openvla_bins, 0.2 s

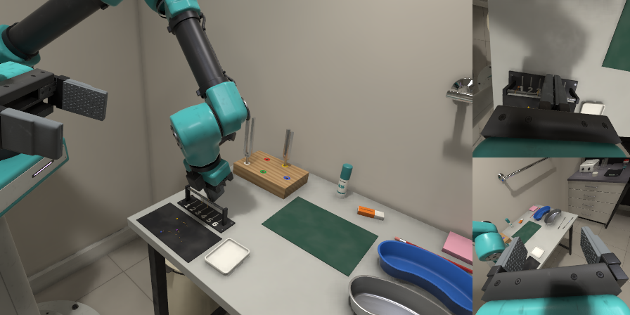R -180 -43 354, 96 28 9, -6 47 -88, 94. L -49 80 739, 17 71 68, 75 36 -56, 1. Camera 480, 6 -88 -47

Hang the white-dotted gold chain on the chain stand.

128 128 128 128 128 128 255 128 128 128 128 128 128 14
